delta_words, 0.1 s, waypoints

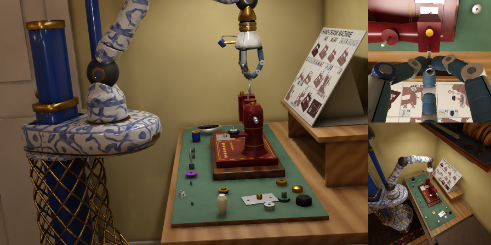R 213 205 1520, 0 100 0, 52 0 86, 7, tips 0 -11 146, 10 6 147, -11 6 146. Base. Camera 482, -2 23 97, 100 7 0

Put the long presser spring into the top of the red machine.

R left 2 down 10 near 2 tipaway 0 close 7t500509496i488492492m514494493 B500500500
